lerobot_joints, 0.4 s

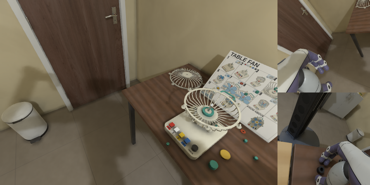R joints 75 106 -122 120 114 -53 -112, 180 -390 18, 0 0 -100, -21 98 0, 31, tips 15 24 124, 24 70 126, 7 70 125, -10 40 66, -21 39 60. L joints 90 119 -46 127 110 -87 15, 280 450 426, 0 -1 -100, -100 0 0, 26, tips 15 -26 124, 24 -67 126, 6 -67 125, -10 -40 66, -22 -39 59. Torso joints 683. Base. Head 10 44. Camera 131 14 639, 71 13 -69, 17 -98 0
{"right_j1.pos": 75.2, "right_j2.pos": 105.9, "right_j3.pos": -122.4, "right_j4.pos": 119.6, "right_j5.pos": 114.5, "right_j6.pos": -52.7, "right_j7.pos": -112.0, "right_grip.pos": 32, "right_thumb_x.pos": 15.1, "right_thumb_y.pos": 23.8, "right_thumb_z.pos": 124.3, "right_index_x.pos": 23.7, "right_index_y.pos": 69.6, "right_index_z.pos": 125.5, "right_middle_x.pos": 6.6, "right_middle_y.pos": 69.6, "right_middle_z.pos": 125.3, "right_ring_x.pos": -9.6, "right_ring_y.pos": 40.3, "right_ring_z.pos": 66.5, "right_little_x.pos": -21.4, "right_little_y.pos": 39.0, "right_little_z.pos": 59.7, "left_j1.pos": 89.7, "left_j2.pos": 118.7, "left_j3.pos": -46.5, "left_j4.pos": 127.4, "left_j5.pos": 109.7, "left_j6.pos": -87.1, "left_j7.pos": 14.8, "left_grip.pos": 28, "left_thumb_x.pos": 15.3, "left_thumb_y.pos": -25.9, "left_thumb_z.pos": 124.3, "left_index_x.pos": 24.1, "left_index_y.pos": -67.3, "left_index_z.pos": 125.9, "left_middle_x.pos": 6.4, "left_middle_y.pos": -67.5, "left_middle_z.pos": 125.5, "left_ring_x.pos": -10.0, "left_ring_y.pos": -40.2, "left_ring_z.pos": 65.9, "left_little_x.pos": -21.6, "left_little_y.pos": -39.3, "left_little_z.pos": 59.1, "t1.pos": 683.1, "forward.pos": 0.0, "left.pos": 0.0, "turn_left.pos": 0.0, "pan.pos": 10.0, "tilt.pos": 43.8}

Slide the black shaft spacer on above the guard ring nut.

{"right_j1.pos": 75.9, "right_j2.pos": 105.8, "right_j3.pos": -123.5, "right_j4.pos": 119.3, "right_j5.pos": 114.4, "right_j6.pos": -52.4, "right_j7.pos": -112.2, "right_grip.pos": 22, "right_thumb_x.pos": 15.1, "right_thumb_y.pos": 28.8, "right_thumb_z.pos": 124.3, "right_index_x.pos": 23.7, "right_index_y.pos": 63.6, "right_index_z.pos": 125.5, "right_middle_x.pos": 6.6, "right_middle_y.pos": 64.6, "right_middle_z.pos": 125.3, "right_ring_x.pos": -9.6, "right_ring_y.pos": 40.3, "right_ring_z.pos": 66.6, "right_little_x.pos": -21.3, "right_little_y.pos": 38.9, "right_little_z.pos": 59.9, "left_j1.pos": 89.7, "left_j2.pos": 118.7, "left_j3.pos": -46.4, "left_j4.pos": 127.4, "left_j5.pos": 109.7, "left_j6.pos": -87.1, "left_j7.pos": 14.8, "left_grip.pos": 28, "left_thumb_x.pos": 15.3, "left_thumb_y.pos": -26.0, "left_thumb_z.pos": 124.3, "left_index_x.pos": 24.2, "left_index_y.pos": -67.2, "left_index_z.pos": 125.9, "left_middle_x.pos": 6.3, "left_middle_y.pos": -67.9, "left_middle_z.pos": 125.4, "left_ring_x.pos": -10.0, "left_ring_y.pos": -40.2, "left_ring_z.pos": 65.8, "left_little_x.pos": -21.4, "left_little_y.pos": -39.3, "left_little_z.pos": 59.2, "t1.pos": 683.0, "forward.pos": 0.0, "left.pos": 0.0, "turn_left.pos": 0.0, "pan.pos": 10.0, "tilt.pos": 43.8}
